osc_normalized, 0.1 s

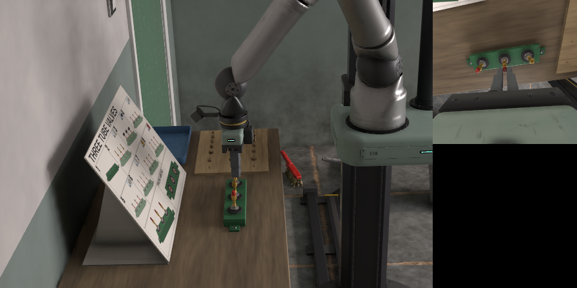R 276 -371 98, 0 0 -100, -100 7 0, 8. Base. Camera 1824 -294 893, -90 -7 -42, -5 100 -6

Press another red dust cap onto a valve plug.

[0.000, 0.000, -0.017, 0.000, 0.000, 0.000, 1.00, 0.000, 0.000, 0.000]
